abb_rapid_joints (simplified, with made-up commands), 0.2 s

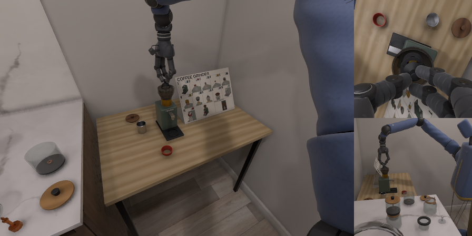R joints 131 22 -130 84 -73 39 119, 868 -196 325, 0 0 -100, 91 42 0, 0, tips 0 -13 176, 15 13 178, -15 4 175. Torso joints 565. Base. Head -17 37. Camera 139 -30 634, 76 -24 -61, -30 -96 0
MoveAbsJ [130.9,22.3,-130.2,83.6,-72.8,39.2,118.9], v10, fine, tool0;
g_MoveTo 0.0;
Set_thumb [0.0,-13.2,175.7];
Set_index [15.2,13.2,178.4];
Set_middle [-15.2,3.7,175.3];
Set_torso [564.6];
Set_base [0.0,0.0,0.0];
Set_head [-17.2,37.0];

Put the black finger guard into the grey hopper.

MoveAbsJ [129.9,22.8,-129.8,84.2,-72.2,37.9,119.7], v80, fine, tool0;
Set_thumb [0.0,-6.2,173.7];
Set_index [15.2,2.7,174.4];
Set_middle [-15.2,3.3,175.0];
Set_base [0.0,-0.1,0.0];
Set_head [-17.1,37.0];
